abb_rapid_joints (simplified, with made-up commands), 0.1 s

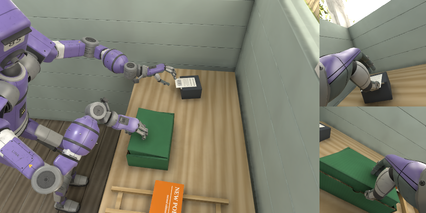R joints 87 29 -63 113 22 -86 70, 568 -28 119, 20 12 -97, 98 -2 19, 53, tips 15 15 124, 21 81 125, 5 85 125, -12 83 122. L joints 76 57 -58 95 -16 -43 105, 690 326 131, 72 -3 -69, -65 -36 -67, 34, tips 15 -22 124, 21 -71 125, 4 -71 125, -12 -71 121. Torso joints 372. Base. Camera 761 -643 984, -9 67 -74, 99 12 -1
T_ROB_R: MoveAbsJ [86.7,28.8,-62.8,113.0,21.6,-86.1,69.8], v10, fine, tool0;
T_ROB_R: g_MoveTo 53.2;
T_ROB_R: Set_thumb [15.2,15.0,124.2];
T_ROB_R: Set_index [21.2,81.1,125.5];
T_ROB_R: Set_middle [4.6,85.3,125.4];
T_ROB_R: Set_ring [-12.4,82.8,121.6];
T_ROB_L: MoveAbsJ [75.6,56.8,-58.0,95.0,-16.4,-43.5,104.7], v10, fine, tool0;
T_ROB_L: g_MoveTo 34.2;
T_ROB_L: Set_thumb [15.1,-22.2,124.1];
T_ROB_L: Set_index [21.0,-71.4,125.4];
T_ROB_L: Set_middle [4.0,-71.5,125.0];
T_ROB_L: Set_ring [-12.2,-71.5,121.4];
Set_torso [372.5];
Set_base [0.0,0.0,0.0];

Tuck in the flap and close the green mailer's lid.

T_ROB_R: MoveAbsJ [86.9,28.0,-62.0,110.6,25.7,-86.9,68.8], v100, fine, tool0;
T_ROB_R: g_MoveTo 54.9;
T_ROB_R: Set_thumb [15.3,11.6,124.2];
T_ROB_R: Set_index [21.2,82.5,125.5];
T_ROB_R: Set_middle [3.6,80.3,125.4];
T_ROB_L: MoveAbsJ [78.0,57.7,-61.8,91.0,-18.9,-40.2,100.5], v200, fine, tool0;
T_ROB_L: g_MoveTo 34.6;
T_ROB_L: Set_thumb [15.7,-21.9,124.3];
T_ROB_L: Set_index [21.2,-71.1,125.4];
T_ROB_L: Set_middle [4.0,-71.4,125.3];
T_ROB_L: Set_ring [-12.2,-70.8,121.6];
Set_torso [373.4];
Set_base [0.1,0.2,0.0];
